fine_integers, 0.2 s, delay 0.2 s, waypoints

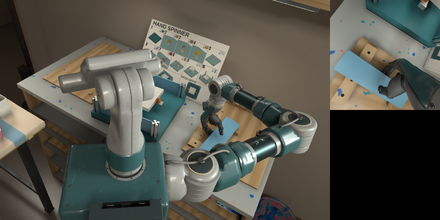R 436 -380 893, -44 -46 -77, 54 55 -63, 32, tips 15 23 125, 24 70 126, 6 71 125, -10 40 66, -21 39 60. Base. Camera -275 -7 1708, 72 -14 -68, -11 -99 9
43644,-37951,89257,-10388,-25432,9130,3221,1481,2341,12462,2355,7049,12572,640,7077,12532,-992,3988,6580,-2109,3910,5982,0,0,0

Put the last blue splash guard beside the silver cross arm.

43635,-37896,90442,-9863,-24221,11014,3224,1495,2349,12462,2342,7095,12550,645,7220,12645,-998,3986,6587,-2084,3914,5991,37,60,8
